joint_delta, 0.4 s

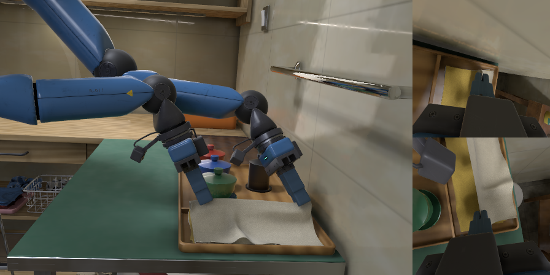R joints -43 33 61 -15 -71 19, 587 176 875, 46 8 -88, 40 -91 12, 2. L joints 10 37 49 25 -53 12, 769 263 874, 60 -23 -77, 35 -79 51, 2. Torso joints 706. Base. Camera 825 -521 1159, -32 92 -22, 94 34 6

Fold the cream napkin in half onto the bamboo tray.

R477521435471529535498 L520500469530521458498 B500500500
